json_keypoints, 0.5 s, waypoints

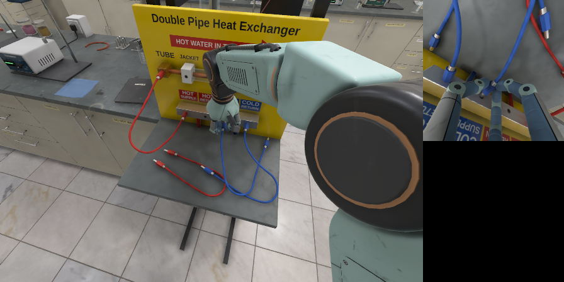R 504 306 1009, 20 0 -98, -8 100 -1, 9, tips 0 -17 146, 8 8 143, -4 9 142. Base. Head 14 49. Camera 51 229 1459, 64 16 -75, 25 -97 0
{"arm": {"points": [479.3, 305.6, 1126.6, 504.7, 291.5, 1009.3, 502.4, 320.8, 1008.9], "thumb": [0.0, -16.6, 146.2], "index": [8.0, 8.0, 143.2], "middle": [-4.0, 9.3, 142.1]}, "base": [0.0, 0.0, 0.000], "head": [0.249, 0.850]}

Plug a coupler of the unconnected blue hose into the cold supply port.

{"arm": {"points": [487.6, 305.4, 1127.1, 513.2, 291.4, 1009.7, 510.9, 320.4, 1009.4], "thumb": [0.0, 9.3, 131.2], "index": [-13.2, -8.1, 125.5], "middle": [13.9, -7.8, 125.9]}, "base": [0.1, -0.4, 0.000]}
